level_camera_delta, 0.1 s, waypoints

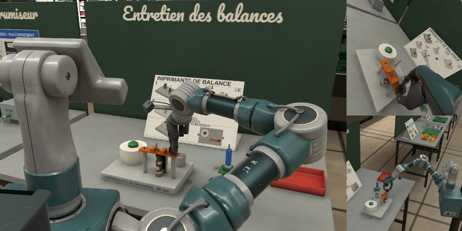R -1 425 907, -1 100 1, -18 -1 98, 16, tips 16 25 124, 16 69 126, 7 44 66, -9 40 58, -22 39 53. Base. Camera 572, 0 33 94, 100 0 0

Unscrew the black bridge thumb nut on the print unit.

R499501501499599500504t499499500i499501500m500500506r499500505l501500504 B500500500
